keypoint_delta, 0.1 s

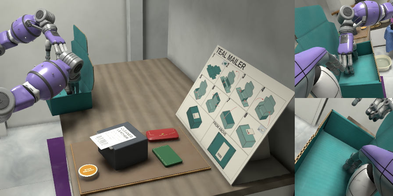R -305 616 1247, 1 100 1, -23 -1 97, 80, tips 15 -1 125, 21 94 125, 4 94 125, -13 95 122. L -404 515 1413, -4 94 -33, -72 21 66, 80, tips 15 0 125, 21 -94 125, 4 -95 126, -12 -94 122. Base. Camera 633, 0 44 90, 100 0 0

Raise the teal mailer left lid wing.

R500510500494498512500501482t501505500i500500500m499501501r500500500 L496503516494493468504493495t500500500i500500500m500500500r500500500 B500500500
